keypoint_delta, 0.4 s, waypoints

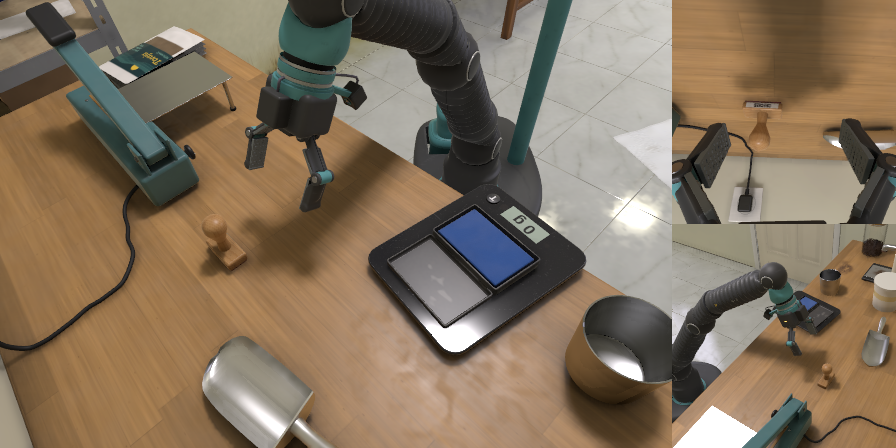R -115 387 385, -36 88 -30, 71 5 -71, 96. Camera 1376, -9 77 63, 99 11 0

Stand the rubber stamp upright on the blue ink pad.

R454500501495496499475482480
